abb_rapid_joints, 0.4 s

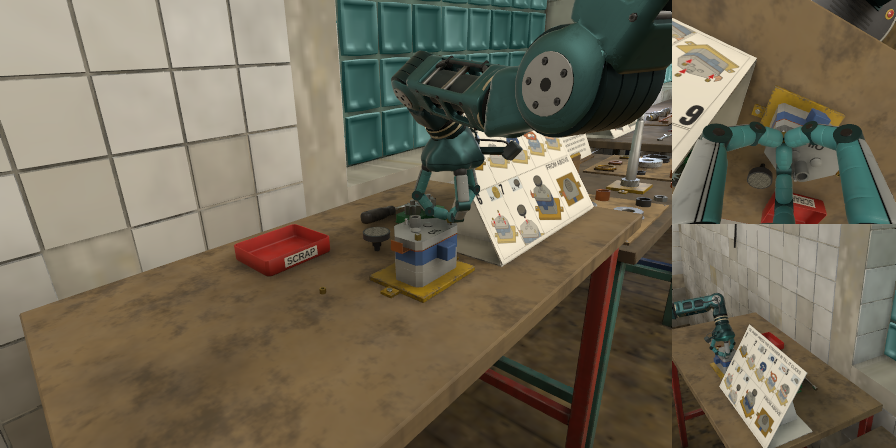R joints 13 27 72 -39 -89 -105, 517 -171 99, -1 0 -100, 0 100 0, 5, tips 0 -11 136, 9 5 136, -10 6 136. Torso joints 841. Base. Camera 70 353 346, 79 -51 -34, -56 -82 -8
MoveAbsJ [12.9,26.7,71.8,-38.8,-88.6,-105.5], vmax, fine, tool0;
g_MoveTo 5.2;
Set_thumb [0.0,-10.8,135.5];
Set_index [8.7,5.0,135.8];
Set_middle [-10.3,5.9,135.8];
Set_torso [840.9];
Set_base [0.0,0.0,0.0];

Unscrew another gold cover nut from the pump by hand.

MoveAbsJ [12.9,26.9,72.1,-38.9,-89.0,-105.6], vmax, fine, tool0;
g_MoveTo 0.0;
Set_thumb [0.0,-7.1,132.6];
Set_index [3.7,2.0,131.2];
Set_middle [-5.0,2.8,131.1];
Set_base [0.1,0.0,0.0];
